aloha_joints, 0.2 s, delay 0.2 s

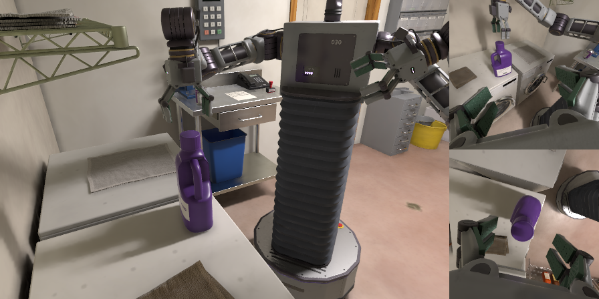R joints 79 29 -51 67 -113 111 158, 712 -246 1186, 5 6 -100, -78 63 -1, 100. L joints 34 42 -6 119 -76 88 -6, 494 154 1263, 11 -86 -49, -87 -32 37, 112. Torso joints 426. Camera 1334 191 1443, -80 -42 -43, -45 89 -2
[0.586, 0.739, -0.107, 2.072, -1.326, 1.530, -0.108, 1.00, 1.380, 0.513, -0.894, 1.162, -1.967, 1.940, 2.756, 0.89, 0.426]

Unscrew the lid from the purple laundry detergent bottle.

[0.586, 0.739, -0.106, 2.074, -1.326, 1.529, -0.108, 1.00, 1.424, 0.435, -0.941, 1.016, -2.015, 1.964, 2.811, 0.89, 0.426]
